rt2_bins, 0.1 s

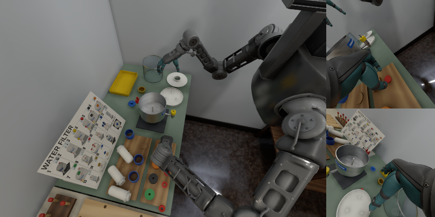R 508 -172 1033, 0 0 -100, 94 35 0, 96, tips 15 -12 123, 21 106 124, 4 106 125, -13 107 122. L 435 227 830, 0 0 -100, 4 100 0, 23, tips 15 -21 124, 15 -73 125, 6 -44 74, -10 -40 66. Base. Camera 434 517 1638, 8 -56 -82, -98 -19 3

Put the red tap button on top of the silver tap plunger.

0 128 128 128 128 128 128 0 128 128 128 128 128 128 128 128 128 128 128 128 128 128 127 128 127 128 195 128 128 128 128 128 128 128 128 128 128 128 128 128 128 128
